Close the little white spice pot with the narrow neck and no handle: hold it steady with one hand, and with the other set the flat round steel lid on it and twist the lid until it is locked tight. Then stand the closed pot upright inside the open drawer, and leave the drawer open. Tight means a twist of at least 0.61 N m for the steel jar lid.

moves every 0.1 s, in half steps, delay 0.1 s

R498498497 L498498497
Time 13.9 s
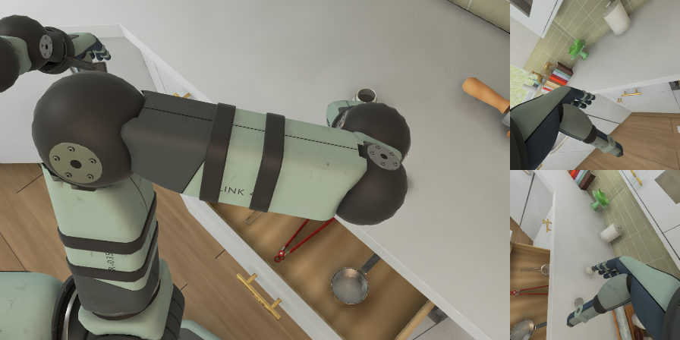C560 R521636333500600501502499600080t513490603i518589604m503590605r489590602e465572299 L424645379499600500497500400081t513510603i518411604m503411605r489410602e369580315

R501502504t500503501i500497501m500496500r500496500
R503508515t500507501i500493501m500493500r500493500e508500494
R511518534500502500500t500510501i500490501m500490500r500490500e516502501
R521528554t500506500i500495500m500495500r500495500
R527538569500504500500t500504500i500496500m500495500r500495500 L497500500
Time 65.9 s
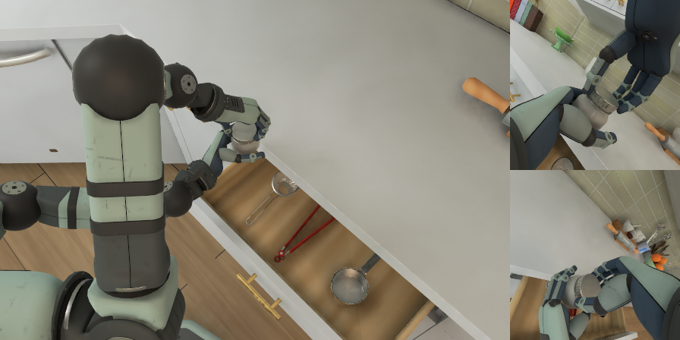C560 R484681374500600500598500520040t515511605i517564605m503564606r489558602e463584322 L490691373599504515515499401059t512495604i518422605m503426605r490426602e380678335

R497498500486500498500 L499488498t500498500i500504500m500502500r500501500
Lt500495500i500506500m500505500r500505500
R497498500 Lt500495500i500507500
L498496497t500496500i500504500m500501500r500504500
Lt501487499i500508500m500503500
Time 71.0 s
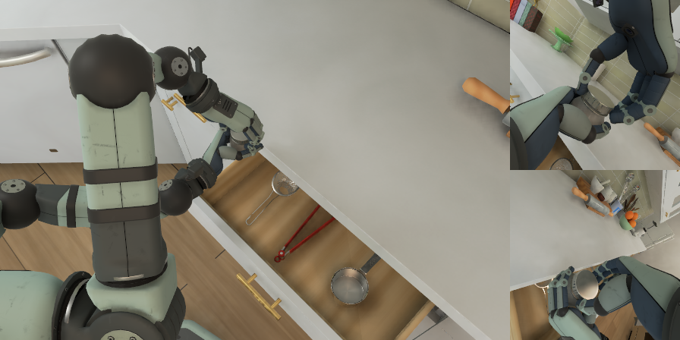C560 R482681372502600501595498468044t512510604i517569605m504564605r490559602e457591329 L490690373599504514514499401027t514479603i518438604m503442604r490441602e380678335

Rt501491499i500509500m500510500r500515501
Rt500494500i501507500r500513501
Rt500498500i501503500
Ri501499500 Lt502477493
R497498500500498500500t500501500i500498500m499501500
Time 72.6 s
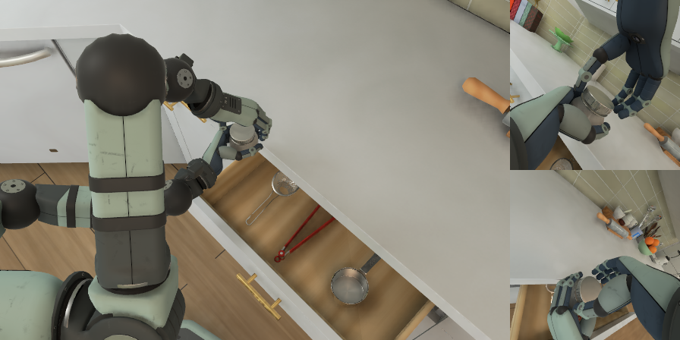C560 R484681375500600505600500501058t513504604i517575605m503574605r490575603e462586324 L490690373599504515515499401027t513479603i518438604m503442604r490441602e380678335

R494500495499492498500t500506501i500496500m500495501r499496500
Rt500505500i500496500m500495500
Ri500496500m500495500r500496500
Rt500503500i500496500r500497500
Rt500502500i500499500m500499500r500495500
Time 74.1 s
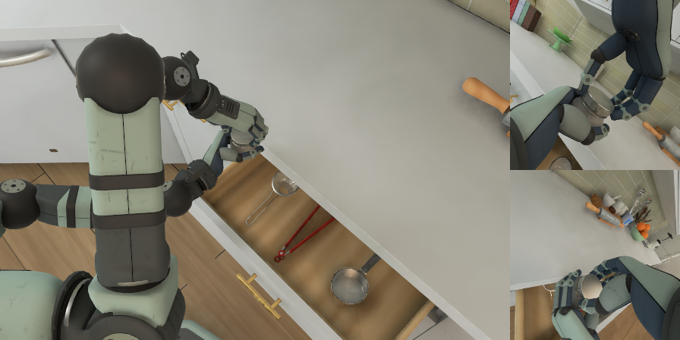C560 R483681373501600508598500482041t509513604i520565605m504568605r489562602e461587326 L490690372599504513513499401027t511480602i518440604m504442603r490441602e380678335

hold
Rt509531491 Lt507476494
R499498491498506501500
R497498492498510501500t510531490i496483496
R497498492500516500500
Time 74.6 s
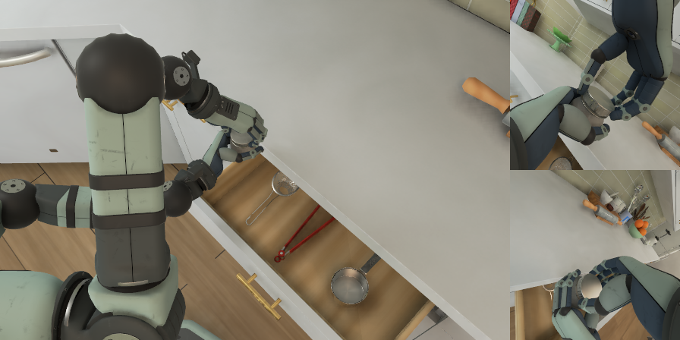C560 R483681373501600509598501480040t510513604i521565605m503567605r490561602e461587326 L490690371599504513513500401027t511480603i518440604m504442603r490441602e379678335

R497498492500520500500
R497500492498520501500t511532490i496482496
R497500492498514501500
R497498492
Rt513532490 Lt507475493m499502499
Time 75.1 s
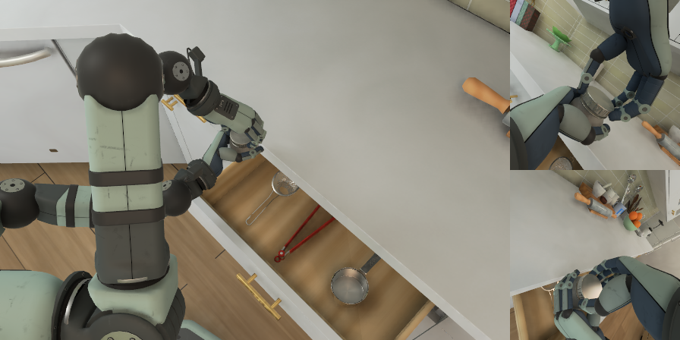C560 R483681373502600509595501470041t509513604i520565605m503567605r490561602e460589328 L490690372599504512513499401026t511480603i518440604m504443603r490441602e379678335

hold
hold
R497498492498512501500t514533490
R497498492498516501500
R497498492500514500500
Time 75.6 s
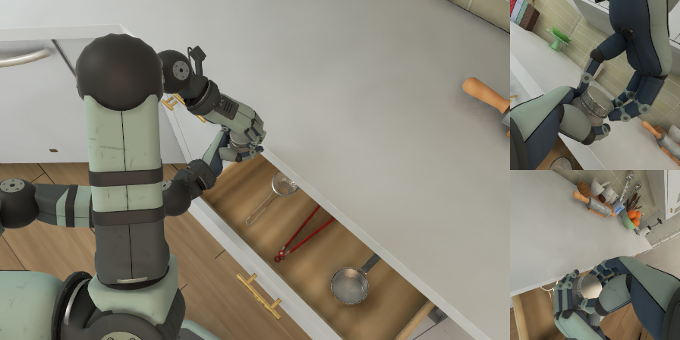C560 R483681373502600508594501466041t512512604i519566605m503566605r490559602e460589328 L490690372599504513513499401026t513480603i518440604m503443603r490441602e379677335

Rt512533490m500489497
hold
hold
R498498497498496501500
R497498500497488502500
R497498502495486503500
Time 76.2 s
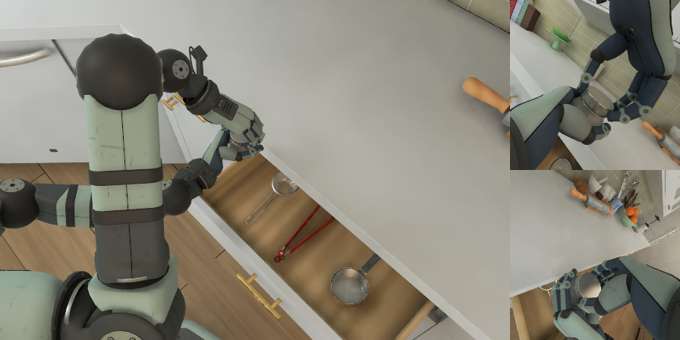C560 R483681373502600507595501468041t514512605i519566605m503565605r490558602e460589328 L490690372599504513513499401026t513480603i518440604m503443603r490441602e379677335

R497498502495488503500 Lt504482496i499511498
R498498501498492501500 Lt501494499i500504500m500501500
R497498500 Lt499500500i501500500m500499500
Lt499500500i501500500r500499500
Lt499500500i500501500m500498500r500498500
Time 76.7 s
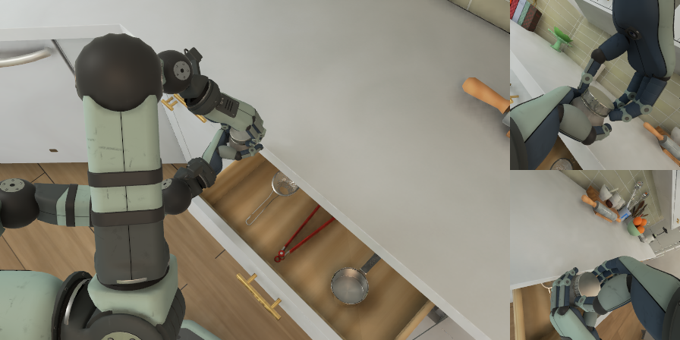C560 R482681373500600505597501477040t518512605i517567605m503564605r490558602e460589327 L490690373599504514514499401030t514483603i519438604m503443603r490441602e379678335

Rt502531491m501492498r500501500 Li499500500
Rt498531491 Lt500502500i499499500m500497500r500496500
Lt500507501i499494501m500491501r500492500
Rt496531491r500499500 Lt500513501i499488501m500487502r500488500
Lt500515501i499484500m500485502r500487500
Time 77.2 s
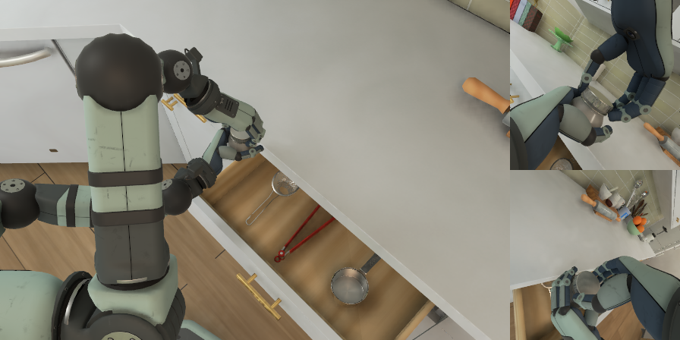C560 R482681373500600505597501476039t521513605i516567605m503564605r490559602e460589327 L490690373599504514514499401041t513487604i518432605m503436604r490434602e379678335

Lt500513501i499482499m500487501r500487500
Rt497531491 Lt500507500i499486498m500491500
Rt496530491m502491498r500501500 Li499491498
Li500499500
L496498498t500502500i501504501m500497500r500498500
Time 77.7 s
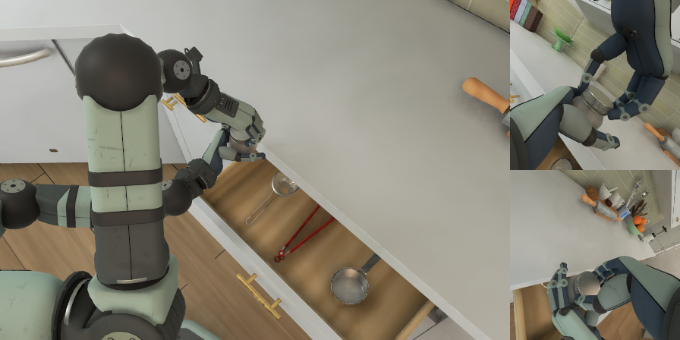C560 R482681373500600505597501476040t518513605i517567605m503565605r490558602e460589327 L490690373599504514515499401074t513502604i517411604m503420605r490419603e380678335

L485496496t500504500i501504502m500496500r500496500
Rt499530491r500499500 L469496495
L444494493
R498496497 L420492490i500502500
R501498492500492500500 L404490489e412500528
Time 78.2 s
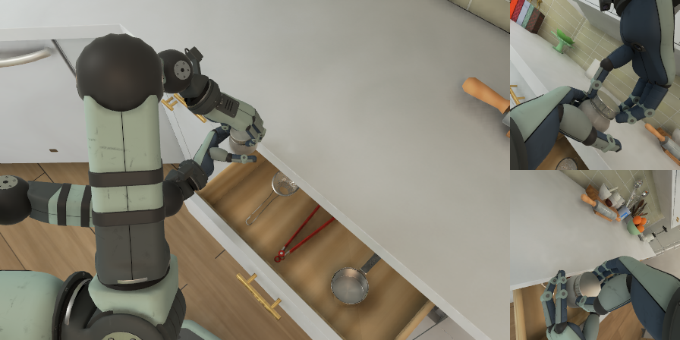C560 R482681373500600505597502476040t514513605i517567605m504566606r490558602e460589327 L481689371599505515515499401078t513506604i518414605m503416605r490415603e369677340

R506500484500482500500 L399490485e410500521
R514502475500468500500 L404492484e414494516
R521502468502454499500 L415492486e424492510
R528504456502438499500 L439494489
R534506447500424500500 L461496493
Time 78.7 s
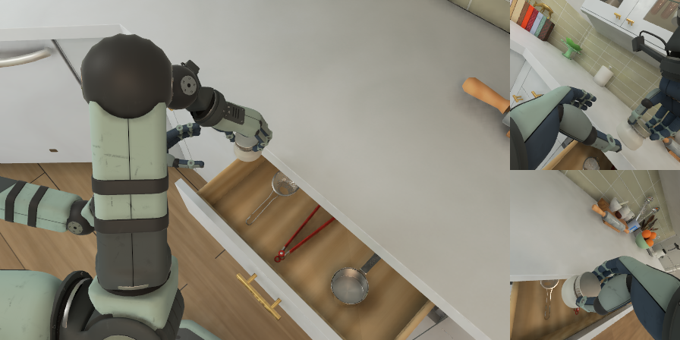C560 R486682368499600505600501506040t514513605i517567605m504566606r490558602e469582319 L456687368599505515515499401078t513506604i518415605m503416605r490415603e348676344

R538508442500416500500 L482496495
R538508442501416502500e619498402
R528506456503436500500e609514412
R517504471502458499500
R508504480499466498500e521498456
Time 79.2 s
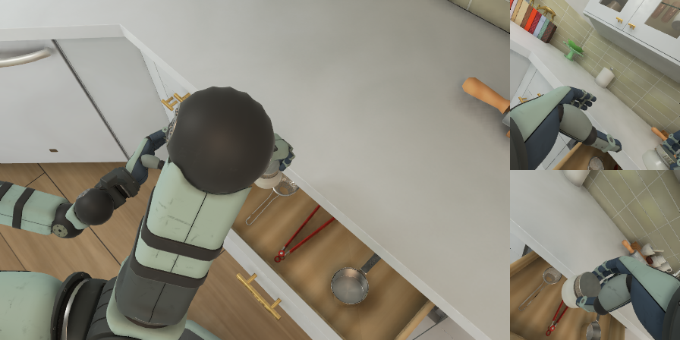C560 R495684355496600505576500565040t514513605i517567605m504566606r490558602e491581299 L453687368599505514515499401078t513506604i518415605m503416605r490415603e345676344

R505504479497468500500e456468482
R510500479500470500500e430460498
R514498475503464500500e453476496
R519502467501452502500e489492491
R525502463501444502500e516504489
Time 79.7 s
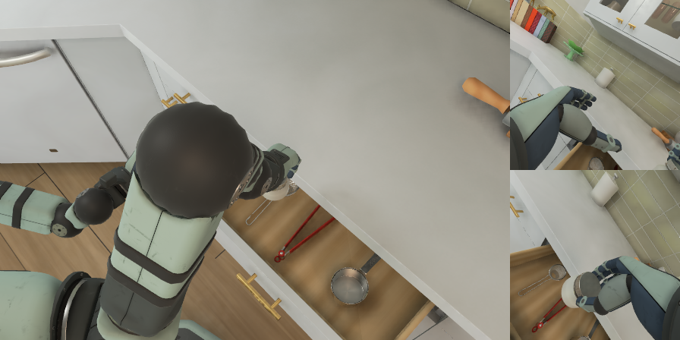C560 R499686349495600502547500588040t513513605i517567605m504566606r490558602e485575292 L452687368599504514515499401078t513506604i518415605m503416605r490415603e345676344

R530504459503436500500e535514488
R532506451503424500500t500530491i500480496m501489497r500501500e547524494
R534508444503414500500e549532517
R538508442504410499500e544540545
R536516443502414499500r500498500e544552562
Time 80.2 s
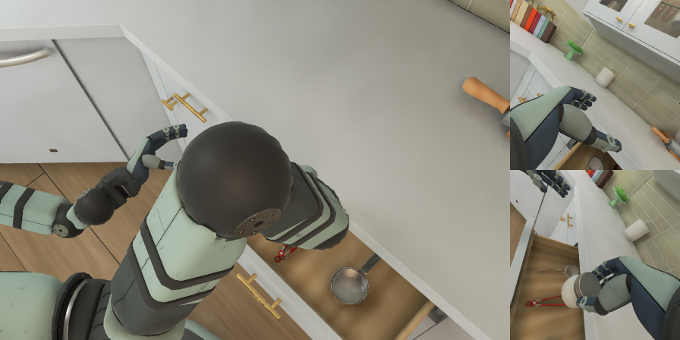C560 R509688336495600501479498598040t512513604i518567605m504566606r490559602e496582295 L453687368599504514515499401078t513506604i518415605m503416605r490415603e345676344

R529534451500424500500e550564558
R521558461500442500500e556572539
R512584475502466499500t503530492m500488497r500501500
R504598488502486499500
R499602496e556576500
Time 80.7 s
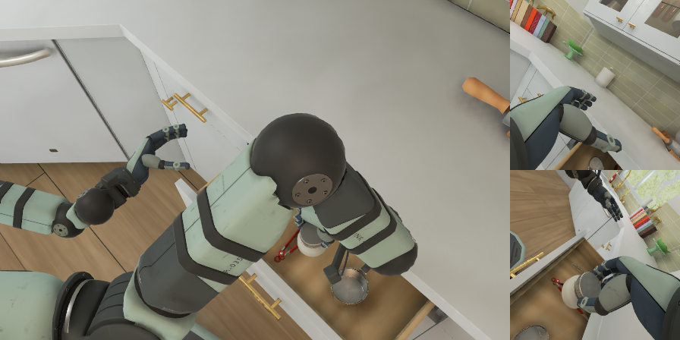C560 R516704326496600499432498573041t511513604i518567605m504566606r490559602e510601305 L453687368599504514515499401078t513506604i518415605m503416605r490415603e345676344

R496600498t504530492r500499500
R496594498
R498580497
R497554500
R497528500500500500500
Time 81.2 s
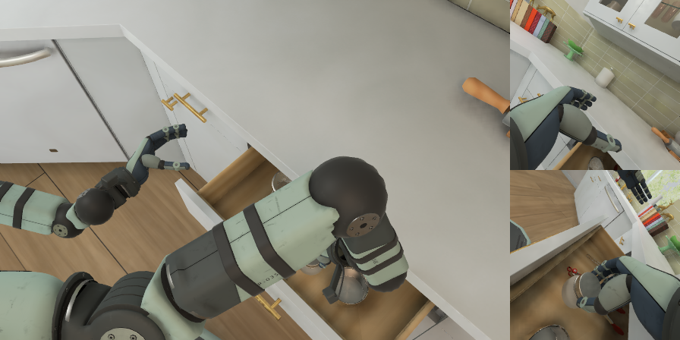C560 R516730326496600499432498573041t512513605i518567605m503566606r490558602e521620303 L453687368599504514515499401078t513506604i518415605m503416605r490415603e345676344

R496510498
hold
hold
R499496498
Rt504531491r500501500
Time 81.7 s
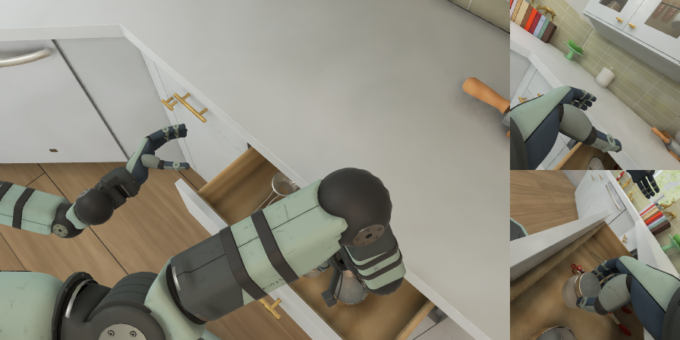C560 R516732326496600499432498573041t512513605i518567605m503566606r490558602e521621303 L453687368599504514515499401078t513506604i518415605m503416605r490415603e345676344

hold
L499500498
Rr500499500
hold
hold
R499510498
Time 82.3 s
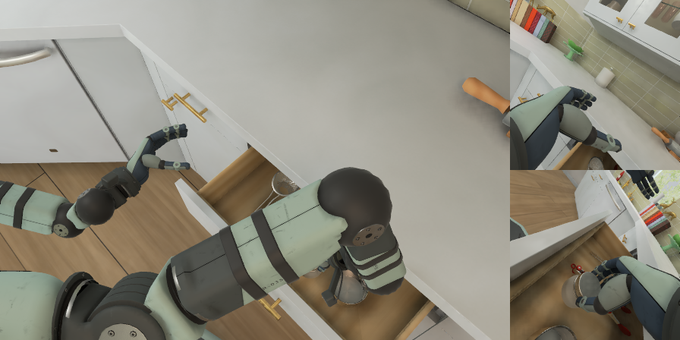C560 R516732326496600499432498573041t514513605i518567605m503566606r490558602e521621303 L453687368599504514515499401078t513506604i518415605m503416605r490415603e345676344

R498524497503500500500t502531491r500502500
R498538497504500499500
R499544496
R499534496502500499500r500497499
R498518497
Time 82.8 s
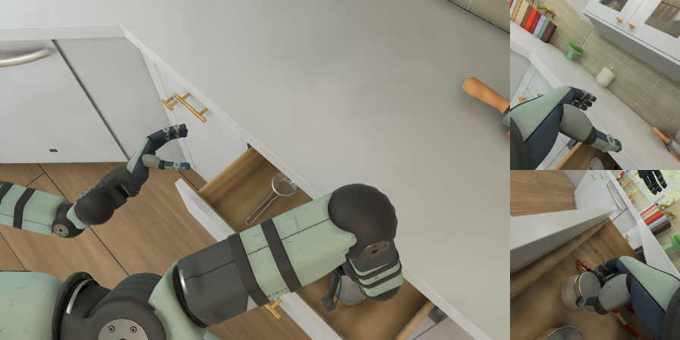C560 R516741325496600501432497573041t514513605i518567605m503566606r490560602e524630300 L453687368599504514515499401078t513506604i518415605m503416605r490415603e345676344

R497510500
R499510498r500500501
hold
R498500497r500502500
hold
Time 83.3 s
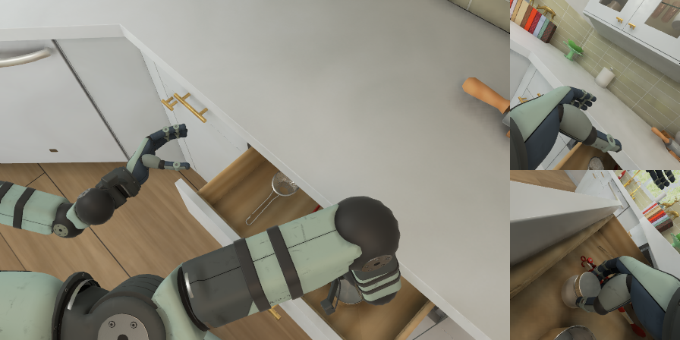C560 R516744325496600501431497573041t514513605i518567605m503565606r490558602e525632299 L453687368599504514515499401078t513506604i518415605m503416605r490415603e345676344

hold
R497500500r500498500
R497504500
R499504498
Rr500502500
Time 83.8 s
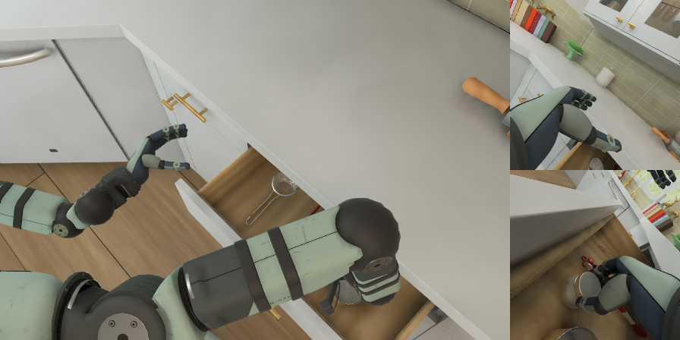C560 R516745325496600501431496573040t514513605i518567605m503565605r490557602e525633299 L453687368599504514515499401078t513506604i518415605m503416605r490415603e345676344

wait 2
Rt501516498i499490499m501494499r500500501
Rt499500500i500499500m500499500r500498500
Rt500499500i500501500m500501500r500499500
Rr500500499
Rt500501500i500501500m500501500r500502500
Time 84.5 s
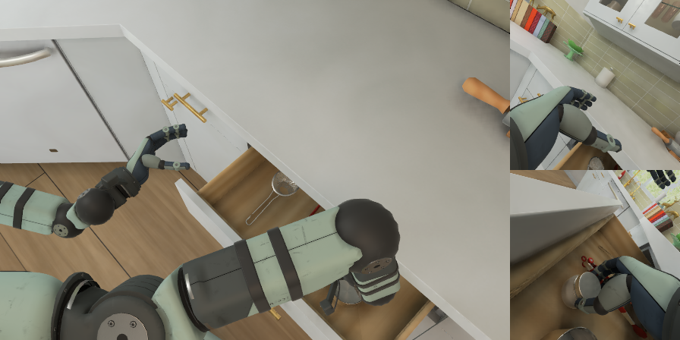C560 R516745326496600501431496573045t514510605i518569605m503567606r490558602e525633299 L453687368599504514515499401078t513506604i518415605m503416605r490415603e345676344

Rt500499500i500501500m500501500
Rt500496500i500505500m500505500r500506500
Rt499492500i499509500m500509500r500511500
Rt499492500i499509500m500509500r500513501
Rt499496500i500504500m500504500r500511500
Ri500499500
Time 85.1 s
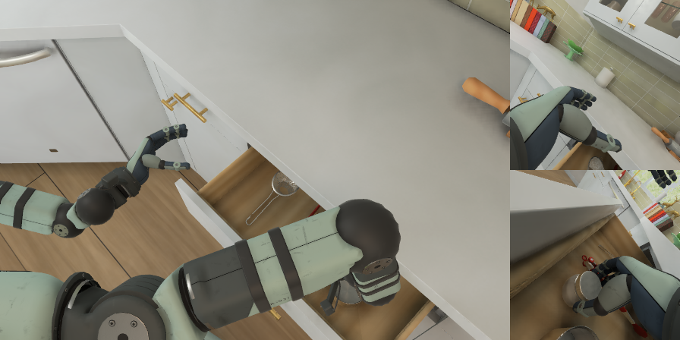C560 R516745325496600501432497573061t513503605i518578606m503576606r490571602e525633299 L453687368599504514515499401078t513506604i518415605m503416605r490415603e345676344

Rr500503500
R499490498i500498500
R499476498
R497450500
R496422498
